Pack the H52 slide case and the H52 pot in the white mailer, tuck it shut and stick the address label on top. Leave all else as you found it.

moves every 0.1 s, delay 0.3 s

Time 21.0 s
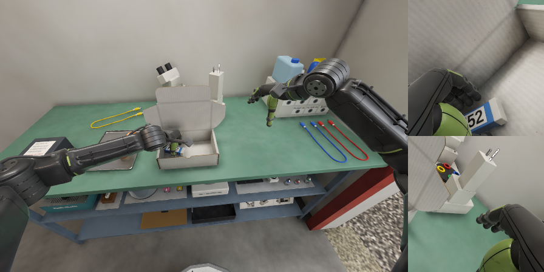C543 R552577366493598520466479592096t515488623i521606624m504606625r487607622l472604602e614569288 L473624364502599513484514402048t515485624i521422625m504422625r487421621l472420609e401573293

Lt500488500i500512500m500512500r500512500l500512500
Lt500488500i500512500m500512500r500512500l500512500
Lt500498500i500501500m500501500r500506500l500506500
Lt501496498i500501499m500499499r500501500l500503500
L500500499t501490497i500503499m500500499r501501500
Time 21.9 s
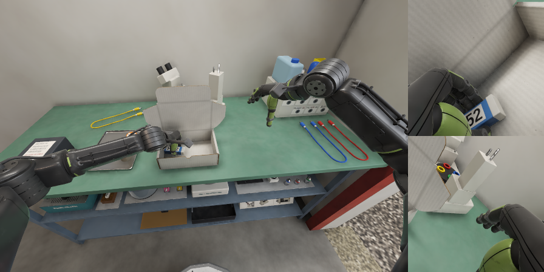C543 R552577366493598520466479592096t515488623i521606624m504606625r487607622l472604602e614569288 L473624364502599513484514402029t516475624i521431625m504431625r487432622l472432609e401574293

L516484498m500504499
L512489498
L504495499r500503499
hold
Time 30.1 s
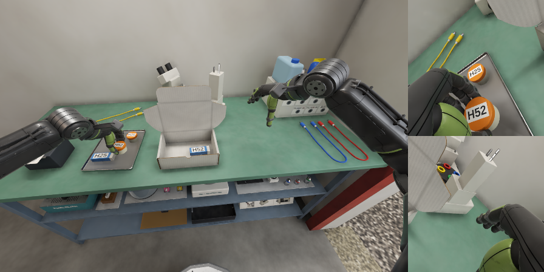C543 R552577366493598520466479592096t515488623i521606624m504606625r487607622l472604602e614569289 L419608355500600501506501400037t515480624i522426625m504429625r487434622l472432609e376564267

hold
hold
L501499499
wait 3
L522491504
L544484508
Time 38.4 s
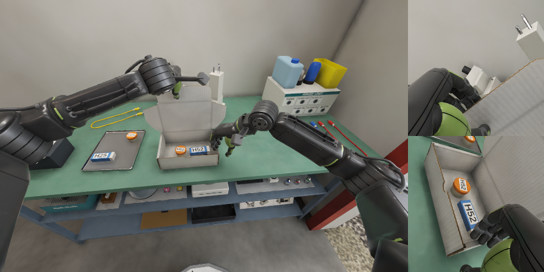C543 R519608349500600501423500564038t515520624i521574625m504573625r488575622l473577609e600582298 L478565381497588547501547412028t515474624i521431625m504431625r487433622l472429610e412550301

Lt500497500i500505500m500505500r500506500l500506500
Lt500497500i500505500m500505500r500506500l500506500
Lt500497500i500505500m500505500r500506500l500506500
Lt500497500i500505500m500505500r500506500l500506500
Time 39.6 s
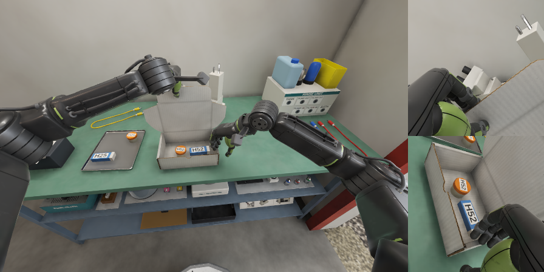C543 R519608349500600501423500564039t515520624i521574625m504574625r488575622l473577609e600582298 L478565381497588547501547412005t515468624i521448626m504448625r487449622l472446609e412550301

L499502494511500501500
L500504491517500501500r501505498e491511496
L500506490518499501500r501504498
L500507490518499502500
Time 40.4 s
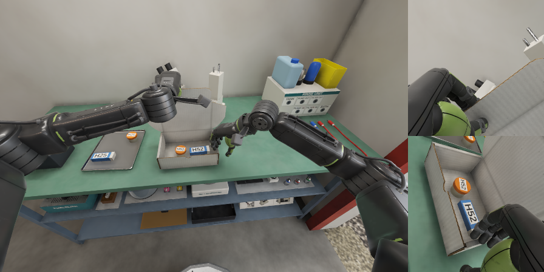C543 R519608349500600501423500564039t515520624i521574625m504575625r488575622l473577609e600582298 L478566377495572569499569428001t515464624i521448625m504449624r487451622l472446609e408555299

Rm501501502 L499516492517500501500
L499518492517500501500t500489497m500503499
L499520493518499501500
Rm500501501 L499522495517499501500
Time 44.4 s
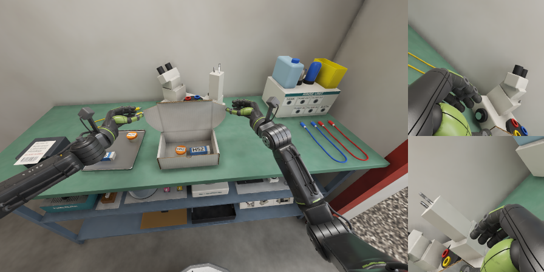C543 R532585385421518558559499581039t515520624i521574625m504574626r488575622l473577609e582618278 L437585376569517570571500430039t515480624i521426625m504426625r487425622l473424609e378579264

hold
R500499500 L501499500
R501499500 L502498500
hold
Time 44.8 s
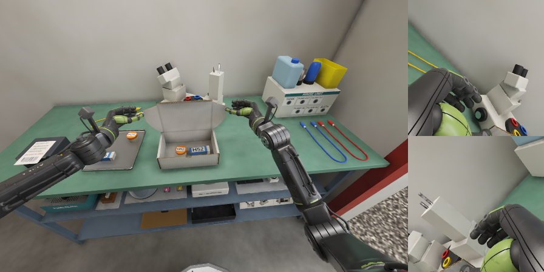C543 R532585385421518558559500581039t515520624i521574625m504574626r488575622l473577609e582618279 L437585376569517571572500430039t515480624i521426625m504426625r487425622l473424609e378579264

hold
hold
R491499498t500501500i500499500m500498500r500498500l500498500 L510499499t501497500i500502500m500501500r500502499l500501500
R482499497i500499500m500499500r500497500l500497500 L519499499500499500500t501493500i500504500m500502500r500503499l500503500e510514508
R479499496499500501500t501505499i500498499m500498499r500497500 L523500499t500499500i500501500m500501500r500503500e513519509
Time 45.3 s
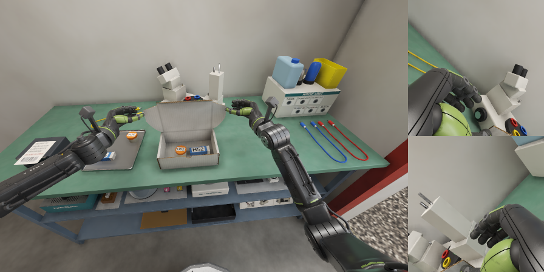C543 R532585385421518558559499581039t515520624i521574625m504574626r488575622l473577609e582618279 L438585377569517571572500430039t515480624i521426625m504426625r487425622l473424609e378579264

R481499496t500501500i501500500m500499500 L521501499499499500500t500495500i500503500m500502500e513517509
R488499497t500504500i500498500m500498500 L513499499t499500500m500501500e508510506
Rt500507499i500496500m500498500 Lt500495499i500504499
Rt500499500i500501500m500499500 Lt500503500i500499500m500501500
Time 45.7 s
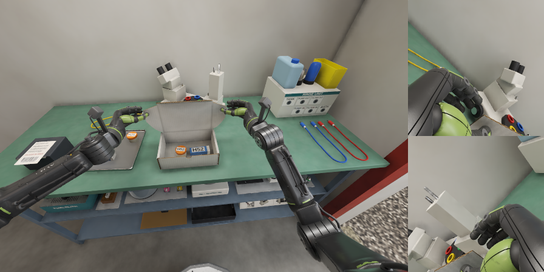C543 R526585384421518558559500581036t515521624i521572625m504573625r488572622l473574609e577619280 L444585376568517571572500431033t515476624i521429625m504427625r487428621l473426609e382584267

Rt500503500i500496500m500495500r500495500l500495500 Lt500498500i500504500m500505500r500506500l500505500
Rt500502501m500495500 Lt500498501
Rm500495500r500495500l500495500 Lt500497501m500505500r500506500l500505500
Rt500504500i500496500m500495500r500495500l500495500 Lt500497500i500505500m500505500r500506500l500504500
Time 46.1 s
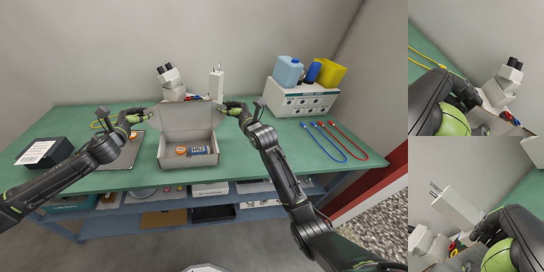C543 R522585384421518558559501581029t515527624i521570625m504571625r488572622l473574609e574620280 L447585376568517572573500431029t515474623i521431625m504428625r487429622l473427609e384586268

Rt500505500i500496500m500495500r500495500l500495500 Lt500496500m500505500r500506500l500504500
Rt500505500i500496500m500495500r500495500l500495500 Lt500496500i500505500m500505500r500506500l500504500
Rt500505500i500496500m500495500r500495500l500495500 Lt500496500i500505500m500505500r500506500l500504500
Rt500505500i500496500m500495500r500495500l500495500 Lt500496500i500505500m500505500r500506500l500504500
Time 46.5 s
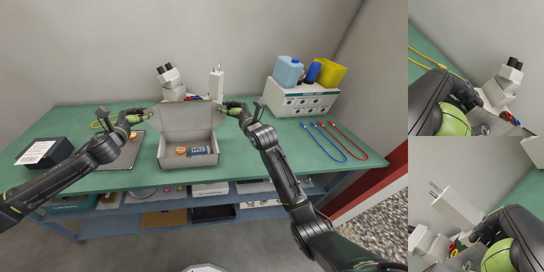C543 R522585384421518558559501581022t515529625i521566625m504565625r488566622l472568609e574620280 L447585376568517571573500431022t515472624i521435625m504434625r487436622l473432609e383586268

Rt500505500i500496500m500495500r500499500l500495500 L501499499t500501500i500505500m500505500r500501499l499504500
Rt500500499i500496500m500494500l500499500 Lt500501500i500505500m500505500l499504500
Rt500499499i500496500m500494500r500501499 Li500505500m500505500l500504500
Ri500495500m500499499 Li500505500m500505500l500504500
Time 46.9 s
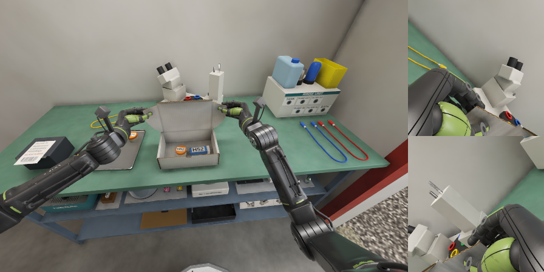C543 R522585384421518558559501581011t515534625i521561625m504558626r488560622l472562609e574620280 L447585376568517571573500431012t515468625i521442625m504441625r487442623l473438609e383586268

Ri500495500 Lt500496499i500501499m500500499l500507500
Ri500495500 Lt501491498i500503498m500500499
Rt500501500i500500499m500498500l500499500 Lt501487497i500505498m500500499r501501500
Rt500506499i500499499m500497500 Lt501487496i500504498l501501500
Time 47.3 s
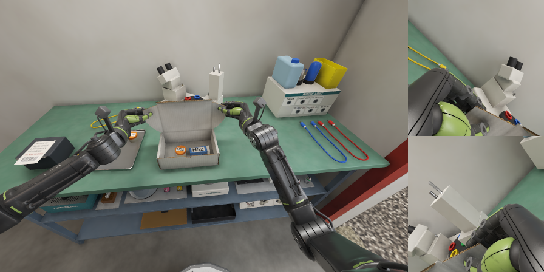C543 R522585384421518558559501581007t515533624i521556625m504554626r488561621l472560609e574620280 L447585376568517572573500431008t515470625i521446626m504447625r487441621l473443609e383586268

Rt501510497i499497498m500496499r500499500 Li499505498m500503499l501502500
Rt501511497i499495499l501499500 Lt501490497i499505498
R500499499500501500500i499495498m501495497l501498499 L501499499501499500500m500504499r500502499l501502499
R499499496502507501500i500495498e485507494 L503499496502493499500l502503499e510516501
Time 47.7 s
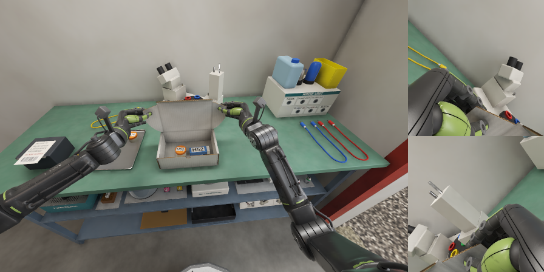C543 R522585384421518558559501581005t515534624i521554625m504554626r488561621l472560609e574620280 L447585376568518571573500431004t515466624i521448625m504446625r488442622l472447609e383586268

R499499492503514503500i500495498m501495498r500499500l500499500e472513488 L504500493503486497500e520531502
R499499490504518504500e467514485 L506500491505483497500e528538503
R498500490504518505500e466513485 L507501490505482496500e533539504
R496500488505516506500e469511485 L508501489506484495500e535538501
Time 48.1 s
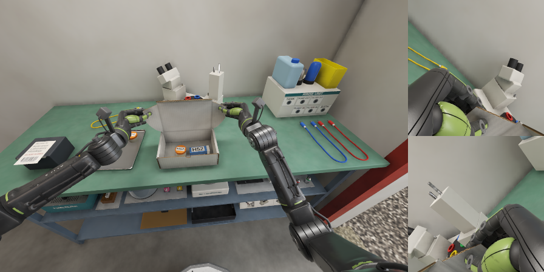C543 R522585384423517562562500578002t515536624i520553625m504554625r488560621l473559609e571621279 L447585376565517574575501434002t515465624i521448625m504447625r488442621l472447609e385589268

R494500486505514506500e474508485 L510501488507486495500e536536498
R492499485504510505500e483505489 L512500487505490496500e533530496
R490498485502506504500e493502494 L514499487503495497500e528524495
R488499486e501500500 L516499489500498498500i500504499m500505497
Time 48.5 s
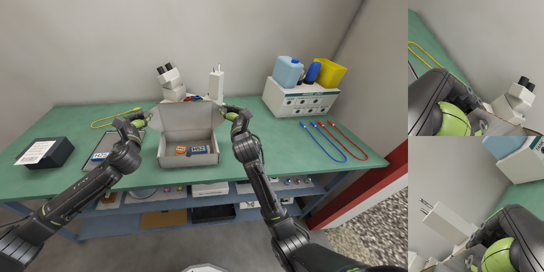C543 R522585380440509580580499560002t515536624i521553625m504554626r487560622l472561610e559627273 L448585373545509589589501455003t515466624i521449624m504447625r488442621l472447610e397604269

R485499488499500501500m500494497r500498499l500497499e504498505 L518499492
R484499491498499501500e504496509 L519499495498500499500l500499500
R483499493498499501500m500493497e503495511 L519498497i499506498r500499500
R481498495498499501500e502493514 L520498499498501500500t500492498i499505498
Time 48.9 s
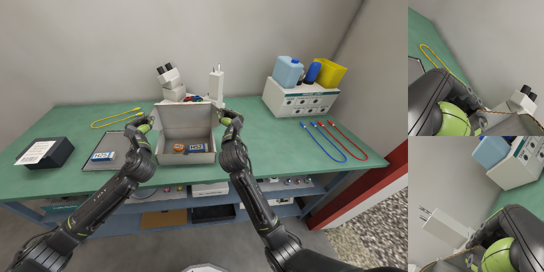C543 R519585375449504586586501551000t515538623i521552625m504554626r487560622l472560609e555628270 L452585368536504593593499464000t515462623i521448625m504447625r488443621l473450609e408614267

R482499497498499500500l500501501e502492515 L520499500498502500500i499506498
R488502493i500497499m500495497e508494510 L516502495
R492505487499498500500e514497504 L511505488499502500500
R496507484498498501500i500494498m501492496l501499500e516498501 L509508484498502500500
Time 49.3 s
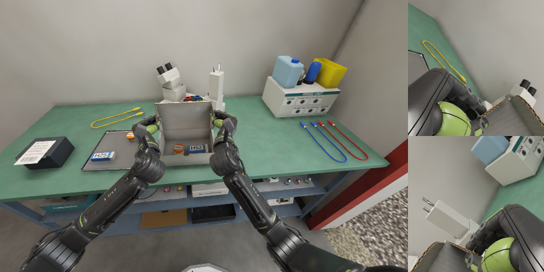C543 R513585372449507586586503550001t515536624i521552625m504554626r487558621l472558609e557626274 L458585366534507594594497466002t516464624i521447625m503447625r488443621l473449609e413615270

R497509483497498501500e512500496 L507510483497502499500
R498511484496497500500i499494498m501490495 L506511484496503499500
R499512486494496500500 L505512486494504499500
R500513487493495499500 L504513486493505499500
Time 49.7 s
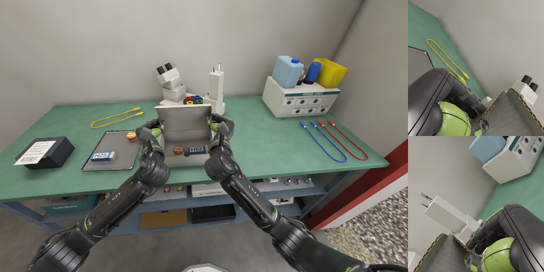C543 R511587368450509586587504550005t516536624i521555625m503557627r487558621l472558609e562625276 L461587363534509594594496466008t515467625i521444626m503444626r488442621l473449609e415617269

R500514488493495499500e505505488 L503514487493506499500
R501516489492495500500e505506487 L503515489493506499500
R502516490492495500500 L501515489493505498500
R503517492493496500500 L499515490493504498500
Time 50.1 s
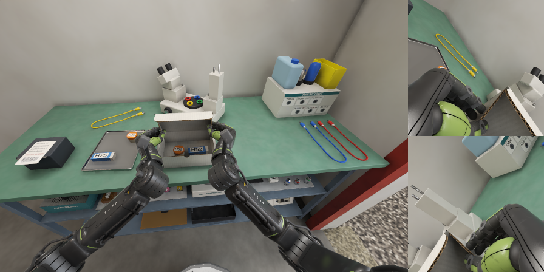C543 R511592362448515584585507552004t515535624i521554625m504555626r487558621l473557609e565626273 L461593357537515592593492464006t514466625i521444627m503446625r488442621l473449609e413619264

R504516493494497500500m500494498l500499500 L499514492495504499500i500510496m501503498
R502511496 L500509495497502500500
L501505498498501500500t502489497i500508497l495498501
Lt503489497i499508497l490497501
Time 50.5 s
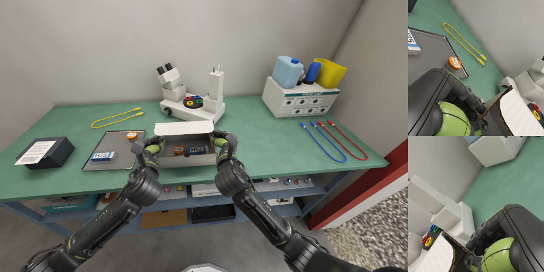C543 R512599357443523579582513555003t515535624i521553625m504554625r487558621l473557609e568628268 L461599352542523588591487460004t514466625i521445626m504448624r488442621l473449609e409619260

hold
Lt503492498i499506498m500502500l493498502
L501502499t501497499i500502499m500501500l498500501
L501502498t500501500i500499500m500499500r500499500l499500500
R500502500 L501502498t500503500i500497500m500497500r500496500l499497500
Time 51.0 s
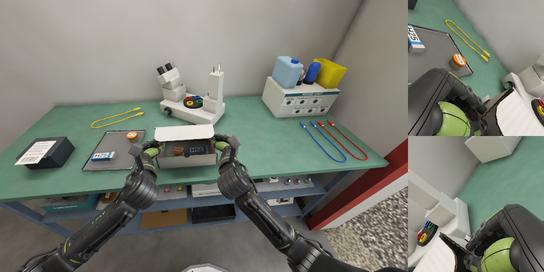C543 R513601357442525578582514556003t516535624i521553625m504553625r487558621l473556609e569628266 L460601351543525587590486459004t514466624i521446626m504448624r488442621l479449608e408619258

L500501497t500501500i500500499m500499500r500499500l500499500
Rt500511496i500497499l500499500 L498499491500502499500t500502500i500499500m500498500r500498500l500498500
L496496485500505499500t500508500i500488500m500491500r500491500l497486501e483494489
L489492484499507498500t501506500i500487499m500488500r500493501l495485501e471486486
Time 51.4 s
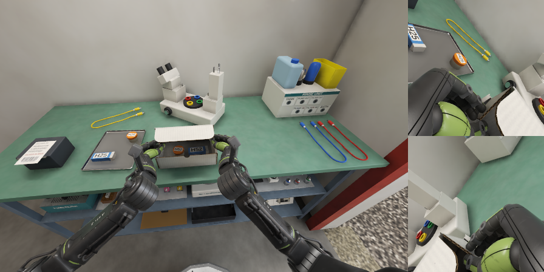C543 R513601356442525578582514556003t516535624i521552625m504553625r487558621l473556609e569628266 L461602350544525586590485459008t513468625i522443626m504446624r488440621l480448608e408619258

L481487486498509497500t501501500i500492499m500491501r500498501l495489501
L476481492497511500500t501500500m500493501r500499501l496493500
L476476499496513506500t501501500i499500500r500498500l497496500
L481472504496514513500m500498500
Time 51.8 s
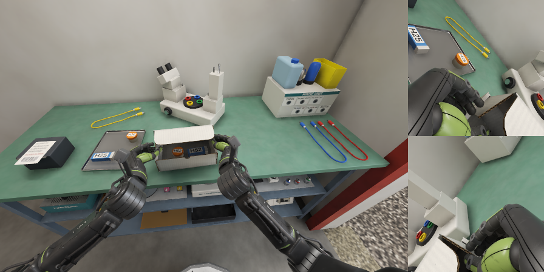C543 R513602356442525578582514556002t515536624i521552625m504554625r487558621l473556609e569628266 L457600344551525582586483452024t514474625i522433625m504436624r488433621l477435609e401617253

L487470506496514518500t500503500i500499500m500499500r500497500l498498500e470455511
L492470507497514522500t500502500l499498500e478457515
L496471507497514523500t500502500i500498500m500498500r500498500l499498500
L501473507497514523500
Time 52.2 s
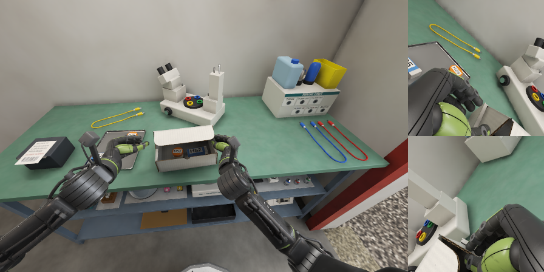C543 R513602356442525578582514556002t515536624i521552625m504554625r487558621l473556609e570628266 L448590344562537569577490437027t515474625i521432625m504432625r488432622l473430609e384601251

L508476507497514524500t500503500i500497500m500497500r500497500l500497500
L516480507497514524500
Rt500509497i500498499m501494497l500499500 L523485507497514524500t500504500i500497500m500496500r500496500l500496500
L531489507497514524500
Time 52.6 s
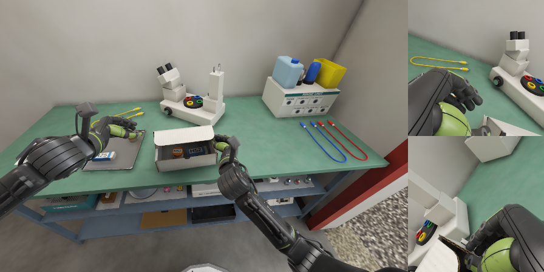C543 R513602356442525578582514556002t515536624i521552625m504554625r487558621l473556609e570628266 L447579347558561555562512422031t515476624i521430625m504430625r488430622l472428609e377585258

L538492507497514524500t500504500i500496500m500496500r500496500l500496500
L542494507498514523500e530481543
L544497506498513523500t501503500i500497500m500497500r500497500l500497500
L545501506498513522500
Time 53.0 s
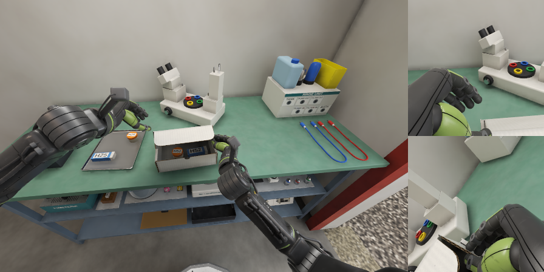C543 R513602356442526578582514556002t515536624i521552625m504553625r487558621l473555609e570628266 L457574349542581541536527411038t515480624i521427625m504426625r488426622l472424609e383578274

L547505505498512521500t500503500i500498500m500498500r500498500l500498500
L546509504498511519500t500502500
L541511503498509516500
L525513501500506509500e521496511
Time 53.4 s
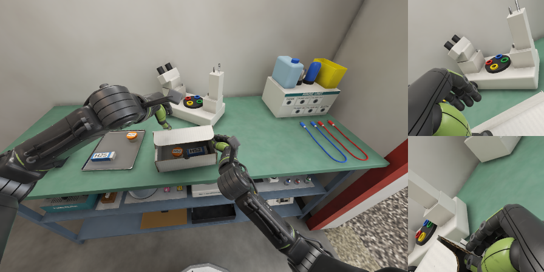C543 R513602356442526578582514556002t515536624i521552624m504553625r487558621l473555609e569628266 L476575352519593532507531405045t515483624i521423625m504423625r488422622l472420609e398570291

L511514499501503503500e505503502
L501515499
L499514499501500500500
L500508499
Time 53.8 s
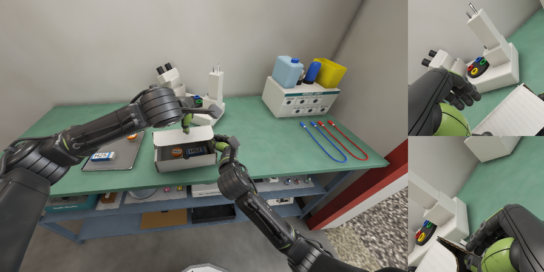C543 R513602356442525577582515556002t515536624i521552624m504553625r487558621l473555609e569628266 L489580352503595530490530405047t515484624i521422625m504422625r488422622l473419609e413566301

L500503499
hold
Lt500502500
hold
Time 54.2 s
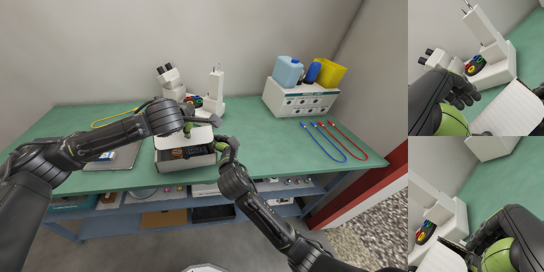C543 R513602356442526577582514556002t515536624i521552624m504554625r487558621l473555609e569628266 L490585352503595531490531405047t515484624i521422625m504422625r488422622l473419609e413569300

Rt500507498i500499500
Rt500502499m500498499
R501499498t500499500i500501500m500501500r500501500l500501500
Rt500497500i500503500m500504500r500504500l500504500
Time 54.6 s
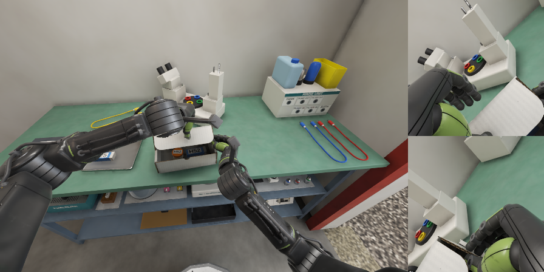C543 R513602356442526577581514556002t515536624i521552624m504554625r487558621l473555609e569628266 L490585352503595530490531405047t515484624i521422625m504422625r488422622l473419609e413569300

R502499497500499500500t501500500i500501500m500501500r500501500l500501500
R506498492500495501500t500498500i500503500m500502500r500502500l500502500
R509497487500490501500t500492500i500511500m500511500r500508500l500509500
R513497486503485498500t500490500i500512500r500506501e547488490
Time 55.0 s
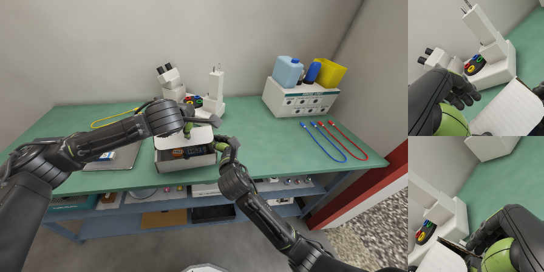C543 R513602356442525577581515556006t515533624i521554625m504556625r487561621l473557609e570628266 L490585352503595530490531405048t515485624i521422625m504422625r488422622l473419609e413569300

R517497489507482495500t500495500e560478489
R519497496513479492500r500501501l500506500e566469487
R519497502517478489500t500502500e562462489
R516500505519477487500
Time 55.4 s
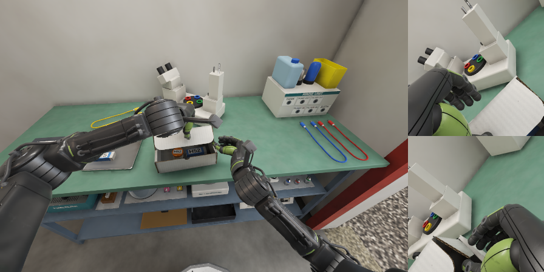C543 R517601351430524567571511570024t515525624i521564625m504565625r487567621l472565609e582626262 L490585352503595530490531405048t515485624i521422625m504422625r488422622l473419609e413569300

R512500507520477487500i500501501
R507501507521477487500
R503501507521476486500 Lt501500501
R501502507521476486500
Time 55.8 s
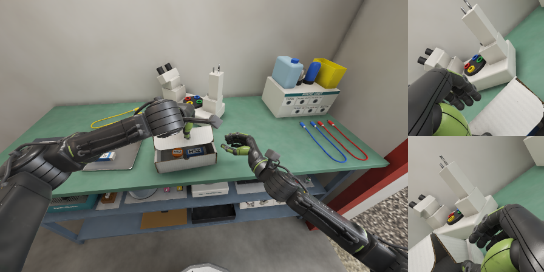C543 R524601352415524546543481588025t515527624i521566625m504567625r487567622l472569609e607611258 L489585353503595530490531405048t514485624i521422625m504422625r488422622l473419609e412569300

R500502508521477487500
R498502508520477487500 Lt501500500
R496501507520477486500
R495501507521476486500e485494533
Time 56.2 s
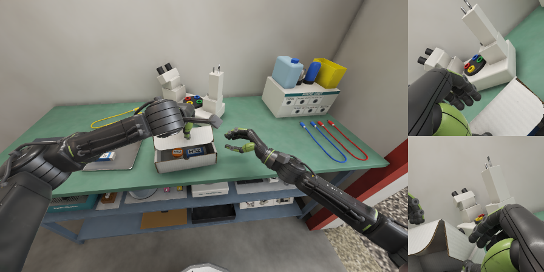C543 R526602355408533523503448586025t515527624i521567626m504567625r487567622l472569609e614601263 L489585352503595530490531405048t515485625i521422625m504422625r488422622l473419609e412569300

R495502508521476486500
R494502508520477486500
R493501508520477486500t500499500i500499499r500499500l500498500
R490502507520476486500t500504500i500496499m500499500
